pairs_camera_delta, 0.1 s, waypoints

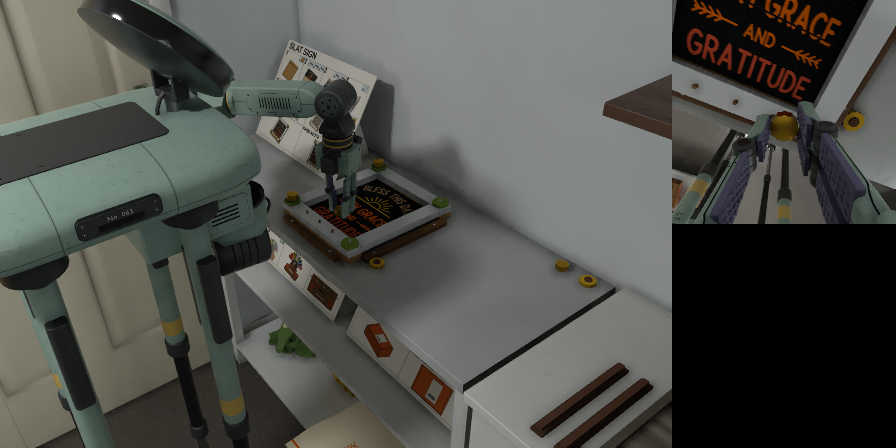R 10 -43 1418, 4 83 55, 85 26 -46, 25. Base. Camera 848, -5 -83 -55

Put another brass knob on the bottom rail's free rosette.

position x=+12 y=+29 z=-27 rotation rx=-0.8 ry=-6.7 rz=-4.9 grip=-9 | base forward=+0 left=+0 turn_left=+0.0
